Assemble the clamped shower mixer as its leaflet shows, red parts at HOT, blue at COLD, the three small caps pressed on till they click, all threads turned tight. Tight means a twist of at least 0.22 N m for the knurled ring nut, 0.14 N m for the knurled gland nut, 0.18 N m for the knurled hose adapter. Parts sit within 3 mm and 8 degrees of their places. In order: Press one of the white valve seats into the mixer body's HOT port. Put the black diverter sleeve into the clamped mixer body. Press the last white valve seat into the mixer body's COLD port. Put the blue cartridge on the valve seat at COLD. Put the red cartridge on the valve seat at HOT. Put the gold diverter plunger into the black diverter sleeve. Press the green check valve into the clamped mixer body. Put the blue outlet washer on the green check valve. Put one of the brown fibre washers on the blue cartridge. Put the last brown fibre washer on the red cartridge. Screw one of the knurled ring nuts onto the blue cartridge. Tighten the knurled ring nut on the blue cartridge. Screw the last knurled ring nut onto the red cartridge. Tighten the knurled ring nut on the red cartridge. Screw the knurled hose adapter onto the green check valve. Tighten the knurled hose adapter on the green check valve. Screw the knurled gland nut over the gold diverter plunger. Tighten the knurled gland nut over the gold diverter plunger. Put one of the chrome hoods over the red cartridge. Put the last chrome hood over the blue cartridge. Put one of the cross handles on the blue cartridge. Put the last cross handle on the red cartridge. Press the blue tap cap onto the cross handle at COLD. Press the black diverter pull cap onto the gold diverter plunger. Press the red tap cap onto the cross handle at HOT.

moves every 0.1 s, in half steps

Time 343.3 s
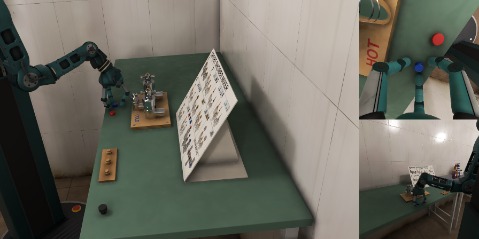C530 R426671581500600500400500500045t500469653i527515653m474515653e363617533

Rt500505500i495497500m505497500
Rt500505500i495497500m505497500
Rt500505500i495497500m505497500
Rt500505500i495497500m505497500
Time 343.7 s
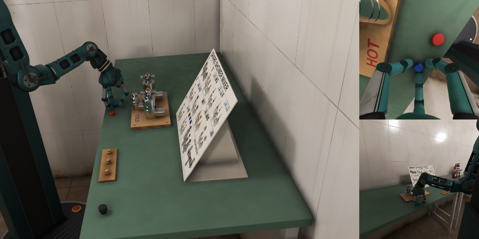C530 R426671581500600500400500500031t500476653i521512653m480512653e363617533

Rt500505500i495497500m505497500
Rt500505500i495497500m505497500
Rt500505500i495497500m505497500
Rt500505500i495497500m505497500
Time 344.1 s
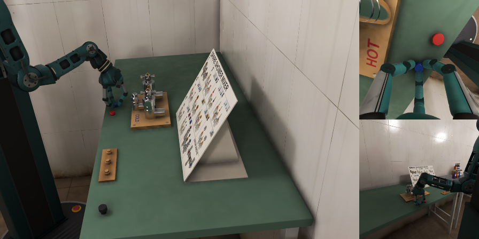C530 R426671581500600500400500500019t500482653i515509653m485509653e363617533

Rt500501500i498499499m503499499
Rt500506497i492495495m508495495
Rt500511494i486492491m514492491
Rt500514493i483490490m517490490
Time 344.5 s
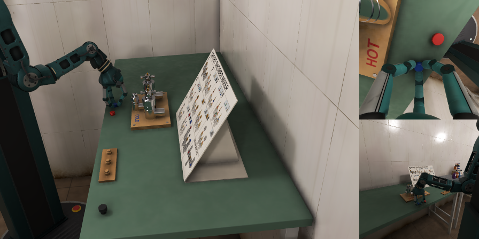C530 R426671581500600500400500500016t500483653i514508652m487508652e363617533

R502490499
R503474498t500512494
R515456490500506500500m515491491
R531440475500512500500
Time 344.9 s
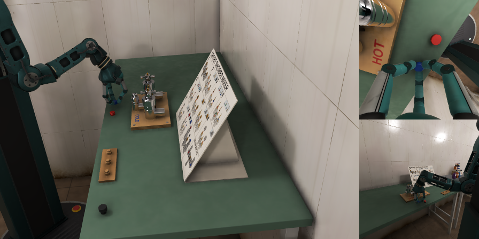C530 R427666580500600500400500502015t500483652i514508652m487507652e363617534

R547430462501518502500
R560426453501522502500
R566430448498524501500
R570434443497524500500
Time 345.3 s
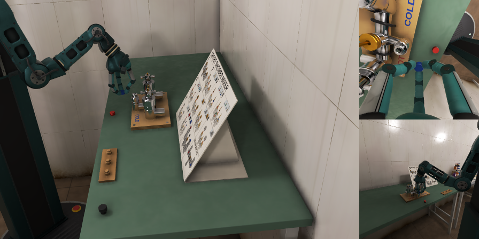C530 R439650570500600501402500517015t500483652i514508652m487507652e372616537

R572440442498524501500
R575444440500522500500
R575448440499522498500
R573454441499522498500
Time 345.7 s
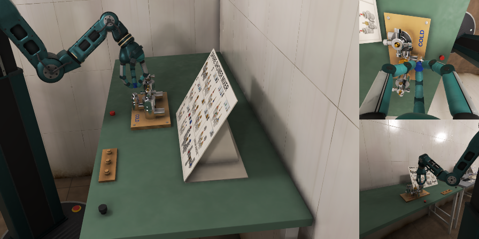C530 R455638557500600501406499534015t500483652i514508652m487507652e385611539

R565466449500518500500
R548482461498512501500
R530494476497508500500
hold
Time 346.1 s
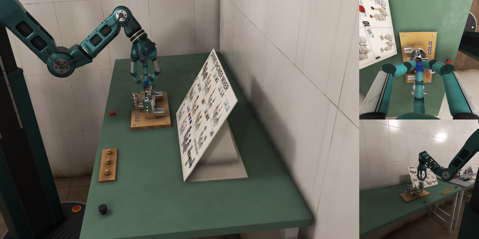C530 R466633549499600500410499544015t500483652i514508652m487507652e395607538

R502500499
hold
hold
R498504501500500497500
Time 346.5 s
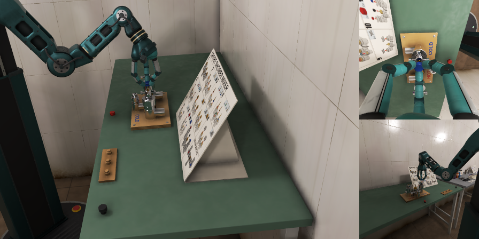C530 R466633549500600500410500544015t500483652i514508652m487507652e395607538

R497508502
R497512502
R498514501
R500512500
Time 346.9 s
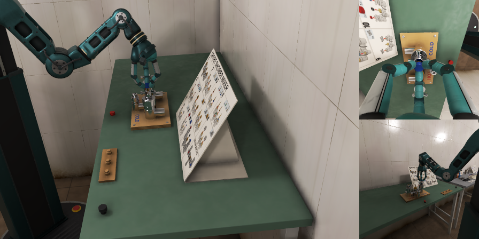C530 R466636549501600500410501544015t500483652i514508652m487507652e394608538

R500510500
R500508500t500513493i484489490
R500506500i484489490
R500504500i484489490
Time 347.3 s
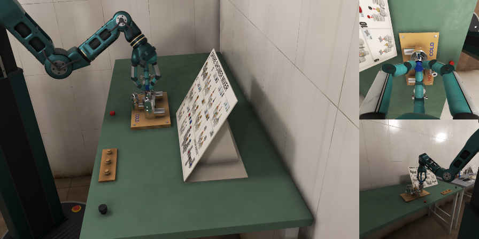C530 R466637549501600500410501544015t500483652i514508652m487507652e393608538

Ri484489490
Ri484489490
Ri484489490
Rt500515492i481487487m518489488
Rt500524486i471482477m528483478
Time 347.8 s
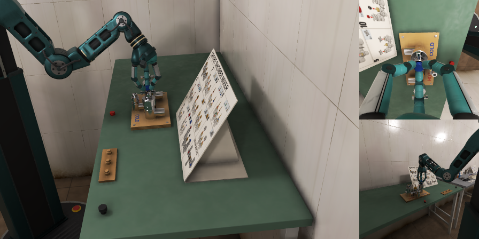C530 R466638549501600500410501544015t500483652i514508652m487507652e393608538

R500500500t500527483i467480473m532481474
Rt500528483i467479473m532481474
R500502500i467479472
R500508500i467479472
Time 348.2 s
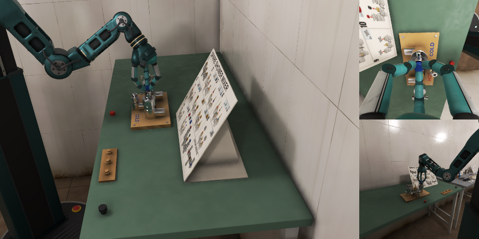C530 R466638549501600500410501544014t500484652i513508652m488507651e393608538

R500514500i467479472
R500516500i467479472
R500520500t500527483i468479473
R500518500i468480473
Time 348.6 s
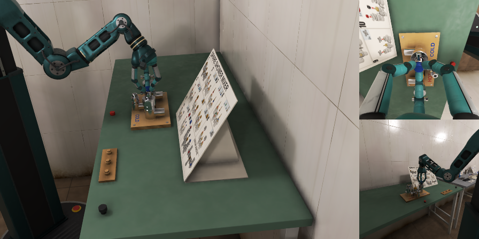C530 R466639549502600500410502544013t500484651i513507651m488507651e392608538

Ri468480474m531482475
Ri468480474
Ri468480474
R500514500i468479474
R500506500i468479474
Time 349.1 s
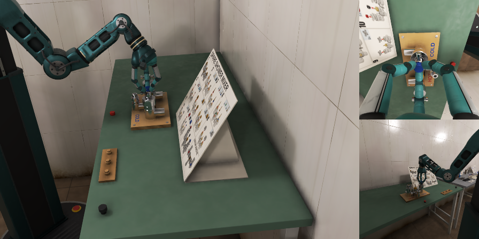C530 R466639549502600500410502544013t500484651i513507651m488507651e392608538

R500500500i468479474
R500498500i468479474
R500496500i468479473
Ri468479473
Ri468479472
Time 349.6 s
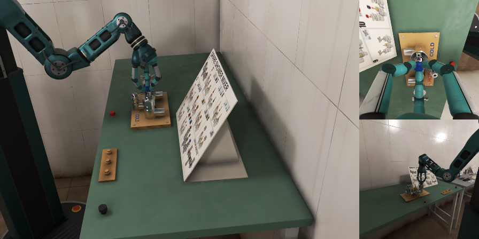C530 R466639549501600500410501544014t500483652i514508652m488507652e393608538

Ri468479472
Ri468479472
Rt500521488i474483481m524486483
Rt500508496i491494495m509495495
R500500500t500499500i501500500m499500500
Rt500499500
Rt500498500i501501500m499501500
Rt500498500i501501500m499501500
Rt500496500i504503500m495503500
Rt500495500i505503500m494504500
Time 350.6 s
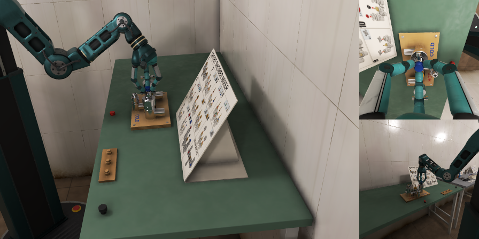C530 R466639549501600500410501544024t500479652i517510652m484509652e393608538

Rt500497500
hold
hold
hold
R499484496t500498500i502501500m498501500
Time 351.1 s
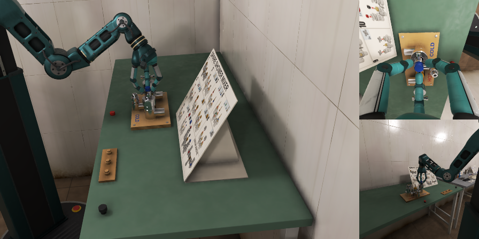C530 R466639549501600500410501544031t500476652i521512652m479512652e393608538

R496468488500502500500
R493466466500508500500
R489476439500514500500
R485496413500522500500
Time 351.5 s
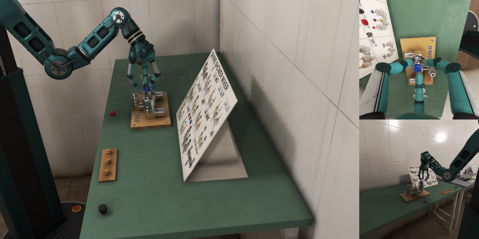C530 R465633542501600500413501549035t500474652i522513652m478513652e393608535

R479514395498526501500
R478526386498530501500
R478528383500532500500
R478528383500532500500
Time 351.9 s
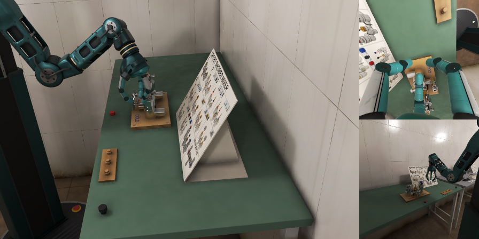C530 R460637518501600500426501567035t500474652i523513652m478513652e389611527

R478528383498532501500
R478528383498532501500
R477528381498532501500
R478528383497532500500
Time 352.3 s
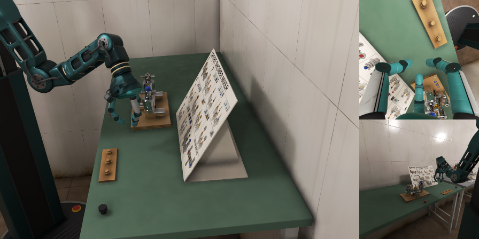C530 R455643492500600500444500583035t500474652i523513652m478513652e386612519

R478528383497532500500
R477528384498530501500
R478528383500528500500
R478526383499528498500
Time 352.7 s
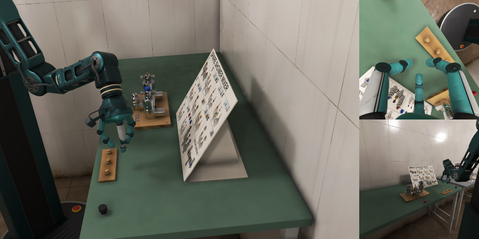C530 R450649467500600501464499593035t500474652i523513652m478513652e387610510

R478526383497528500500
R478528383497526500500
R479526385498524501500
R482524395498520501500
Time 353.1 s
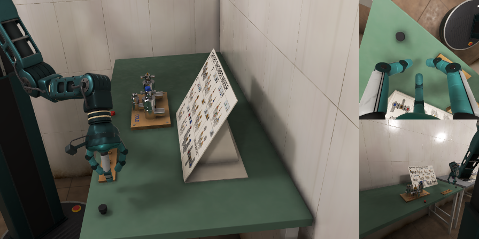C530 R445656442500600501483499599035t500474652i523513652m478513652e390606498

R486520407497518500500
R489516432497514500500
R492508454497508500500
R497504478
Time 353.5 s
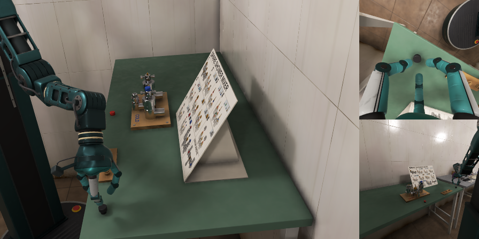C530 R442659426500600500493500600035t500474652i523513652m478513652e393600489

hold
hold
hold
R501514502
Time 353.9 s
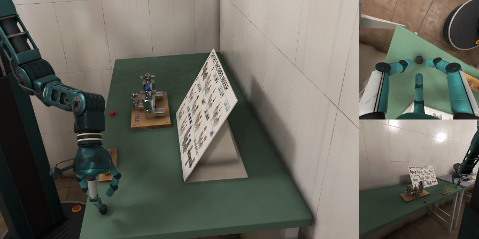C530 R442659425500600499493501600035t500474652i523513652m478513652e393600488

R501528502502502499500
R501536502
R500536500
R500530500
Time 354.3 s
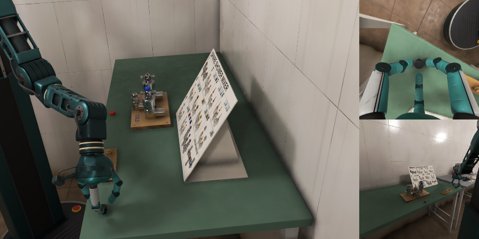C530 R443666426500600500494500600035t500474652i523513652m478513652e394599488

R500520500
R500510500
hold
hold
Rt500502500i498499500m502499500
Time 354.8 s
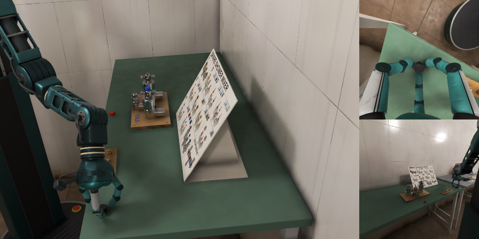C530 R443669426500600500494500600035t500474652i523513652m478513652e394599487

Rt500504500i496498500m504498500
hold
Rt500504500i496498500m504498500
Rt500504500i496498500m504498500
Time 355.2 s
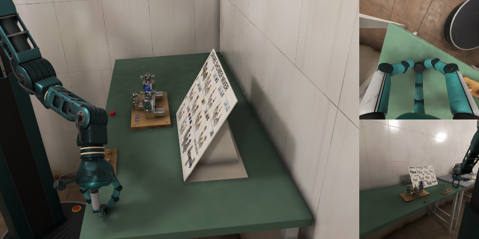C530 R443669426500600500494500600025t500479652i518511652m482511652e394599488

Ri496498500m504498500
Rt500504500i496498500m504498500
Rt500504500i496497500m504498500
Rt500501500i497498499m503498499
Rt500506497i491495495m509495495
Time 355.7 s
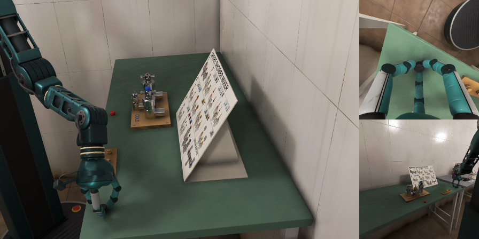C530 R443669426500600500494500600020t500482653i516509653m484509653e394599488

Rt500510494i485491491m515492491
Rt500512494i484491490m516491491
R501498502
R501484504500498500500
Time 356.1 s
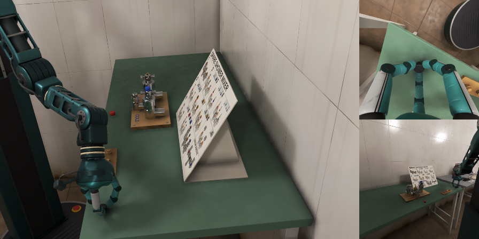C530 R443669426500600500494500600017t500483652i515509652m486508652e394599488

R503468510500496500500
R504460534500492500500
R510462562500486500500
R513466591500478500500
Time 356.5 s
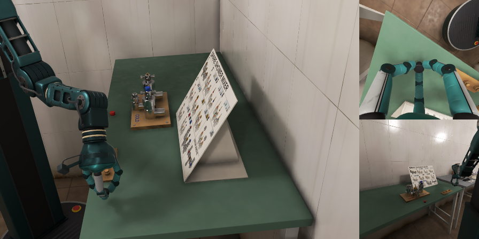C530 R444661435501600500486500599017t500483652i515509652m486508652e391603493

R517466610500472500500
R520468621501468502500
R519468624501466502500
R519468624501466502500
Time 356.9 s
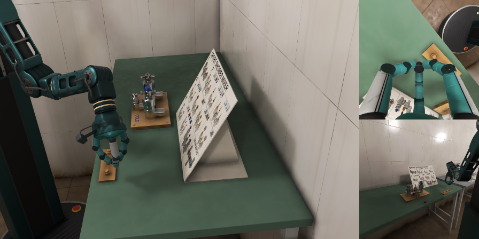C530 R448653461500600499463501593017t500483652i515509652m486508652e385610507

R518468622503464500500
R521468623503462500500
R521468623503460500500
R519468624501460502500
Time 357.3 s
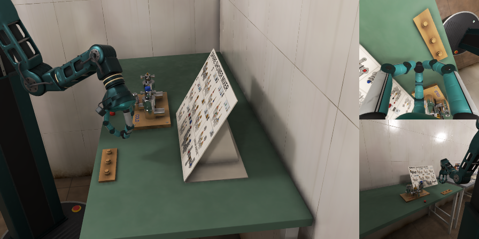C530 R452646487500600499438501579017t500483652i515509652m486508652e382613516

R519468624501458502500
R521466623503458500500
R521466623503458500500
R522466624502458499500
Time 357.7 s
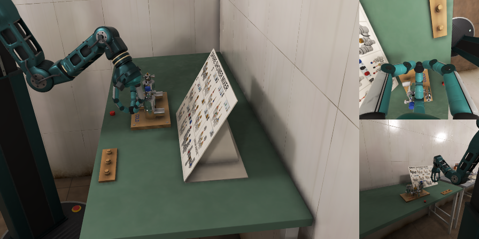C530 R456639514500600499417501556017t500483652i515509652m486508652e383613524

R521466623502458499500
R519468624501460502500
R519468624501460502500
R519478624503460500500
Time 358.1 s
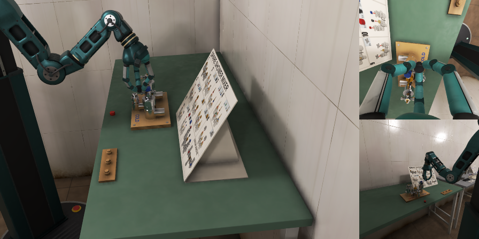C530 R460632541500600499404500528017t500483652i515509652m486508652e389611532

R520490621503462500500
R517510610502466499500
R516528594502472499500
R510530569502480499500
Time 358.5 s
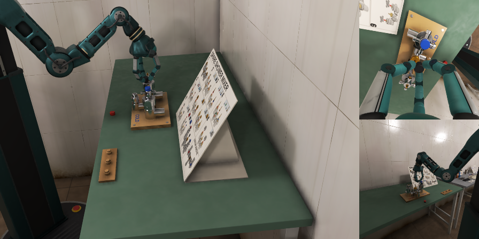C530 R464635563500600499400500505017t500483652i515509652m486508652e392608541

R507522544502488499500
R503512522
hold
hold
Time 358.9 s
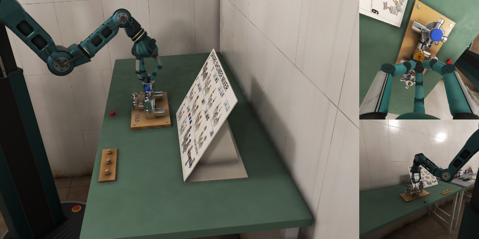C530 R464637568500600500400500501017t500483652i515509652m486508652e392607543

hold
hold
R500504497503500500500
R499508496
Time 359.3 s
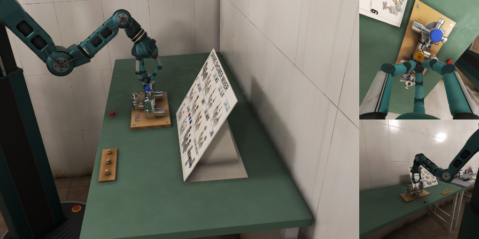C530 R464638567500600501400500502017t500483652i515509652m486508652e392607542

R499512496
R499514498
R500514500
R500512500
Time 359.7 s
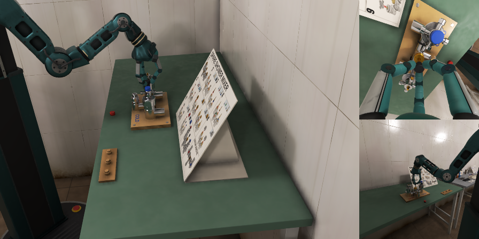C530 R464640567500600501400500502017t500483652i515509652m486508652e391608541

R500510500
R500510500
hold
hold
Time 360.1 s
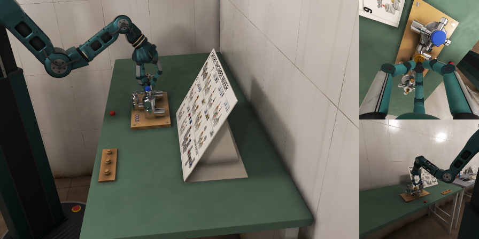C530 R464642567500600501400500502017t500483652i515509652m486508652e391608541

Ri486491492
hold
Rt500514493i482488489m518489489
Rt500523487i472483479m528483479
Rt500526484i468481474m532481474
R500502500i468480474m532481474
Rt500526484i468480474
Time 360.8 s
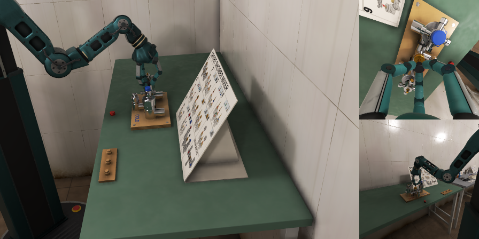C530 R464642567500600501400500502016t500484651i514508652m486508651e391608541

R500506500i468480474m531481474
R500512500i468480474m531481474
R500514500
R497518500
